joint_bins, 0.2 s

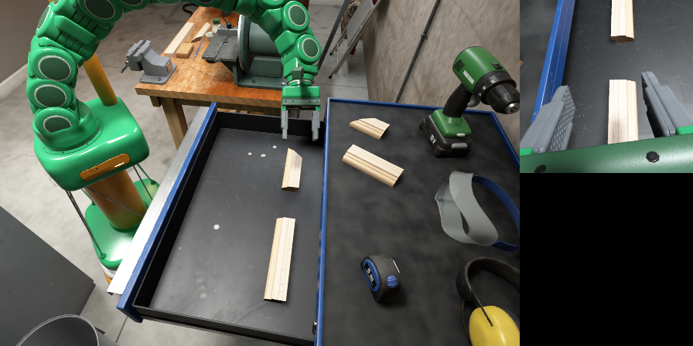R joints -81 17 15 15 -71 29 -64, 576 500 141, 64 -48 -61, -60 -80 1, 68. Camera 979 103 651, -54 36 -76, 57 82 -2

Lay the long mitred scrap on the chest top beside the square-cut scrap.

148 133 114 126 165 128 136 184
